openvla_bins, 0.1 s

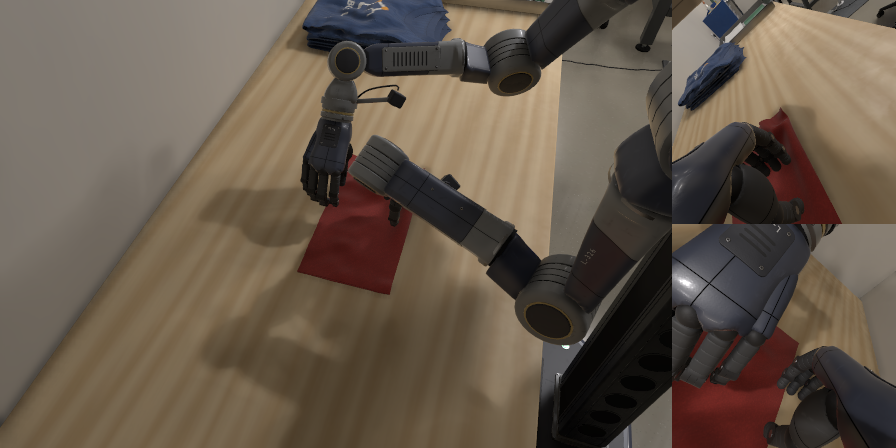R 2 -65 1009, 3 65 76, -33 73 -61, 40, tips 15 19 125, 21 74 125, 4 75 125, -13 75 122, -28 77 109. L 115 -28 974, 3 65 76, -31 73 -61, 40, tips 15 -19 124, 21 -74 125, 4 -75 125, -13 -75 122, -28 -76 109. Base. Camera 778, -3 -65 -76

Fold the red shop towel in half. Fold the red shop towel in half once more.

128 133 132 128 128 128 107 128 128 128 128 128 128 128 128 128 128 128 128 128 128 128 129 131 134 128 128 128 107 128 128 128 128 128 128 128 128 128 128 128 128 128 128 128 128 128 128
